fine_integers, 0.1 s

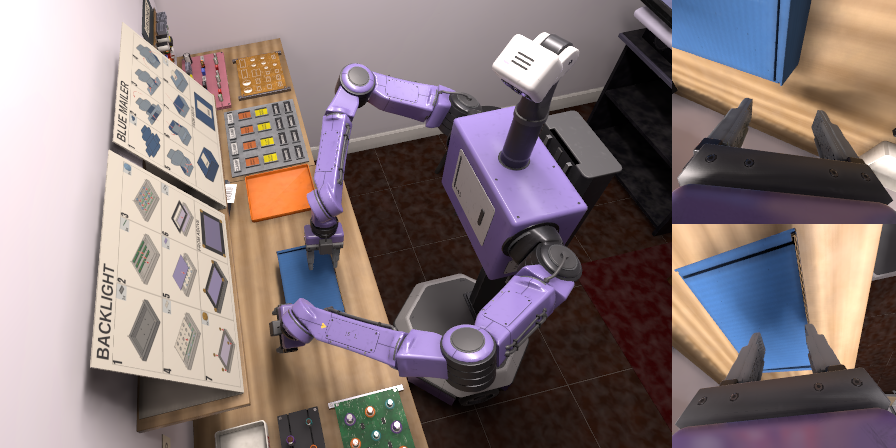R 511 -14 122, 15 18 -97, -99 8 -14, 54. L 652 140 105, 33 -34 -88, 8 94 -33, 80. Base. Camera 557 615 1184, -8 -57 -82, -97 23 -6
51064,-1405,12205,-19872,21257,415,5414,65222,14033,10533,313,27540,-4948,7974,0,0,0

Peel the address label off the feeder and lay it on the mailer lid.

53875,-8737,13243,-18549,21422,-3233,4414,63676,14623,12410,4632,27050,-5015,7074,-17,0,-7
